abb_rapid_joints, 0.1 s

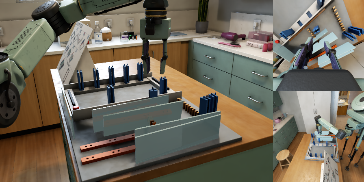R joints -42 114 72 96 63 105 85, 679 -94 186, -1 1 -100, 55 -84 -1, 36. Torso joints 618. Base. Camera 149 -623 405, 60 71 -37, 75 -66 -3
MoveAbsJ [-42.0,113.6,71.8,96.5,63.2,104.7,85.3], vmax, fine, tool0;
g_MoveTo 36.1;
Set_torso [617.8];
Set_base [0.0,0.0,0.0];

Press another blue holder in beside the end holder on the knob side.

MoveAbsJ [-30.7,112.4,74.6,87.3,67.4,105.5,99.2], vmax, fine, tool0;
Set_base [-0.2,-0.2,0.0];
